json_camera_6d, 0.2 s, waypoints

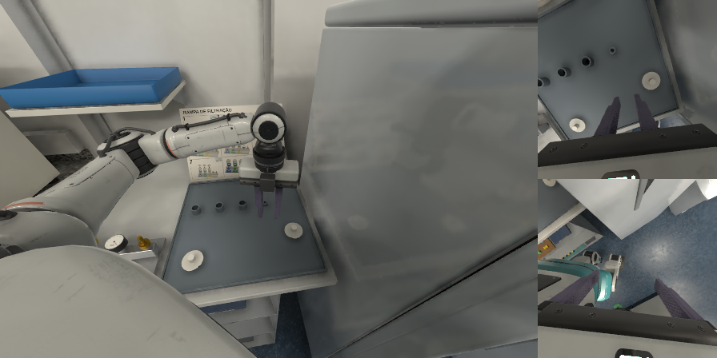R 255 234 21, 0 76 64, 85 34 -40, 128. L -1 94 500, -1 77 64, 99 7 -7, 33. Base. Head 31 40. Camera 1371, 0 -77 -64
{"right": {"position": [0.255, 0.234, 0.021], "rotation": [0.524, -0.550, 0.651, 0.852, 0.336, -0.401], "gripper": 0.128}, "left": {"position": [-0.001, 0.094, 0.500], "rotation": [0.100, -0.638, 0.764, 0.995, 0.071, -0.071], "gripper": 0.033}, "base": [0.000, 0.000, 0.000], "head": [0.549, 0.699]}

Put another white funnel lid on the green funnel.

{"right": {"position": [0.255, 0.234, 0.021], "rotation": [0.524, -0.549, 0.651, 0.852, 0.337, -0.400], "gripper": 0.128}, "left": {"position": [0.048, 0.102, 0.519], "rotation": [0.151, -0.634, 0.759, 0.988, 0.097, -0.116], "gripper": 0.033}, "base": [0.000, 0.000, 0.000], "head": [0.549, 0.699]}
